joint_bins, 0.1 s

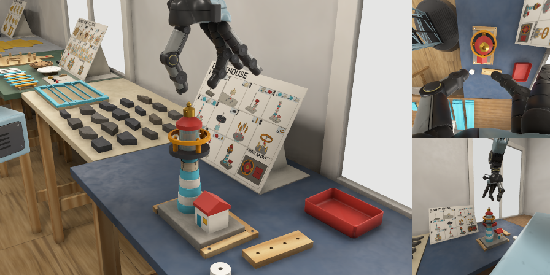R joints 62 11 24 123 -6 48 -12, 441 -320 349, 0 0 -100, 93 -37 0, 49, tips 0 -40 176, 30 124 158, 0 32 178, -30 124 158. Torso joints 569. Camera -281 -840 576, 76 53 -37, 57 -82 0

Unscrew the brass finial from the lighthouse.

123 127 128 128 129 128 146 58 128 130 128 128 128 128 128 128 128 128 128 128 128
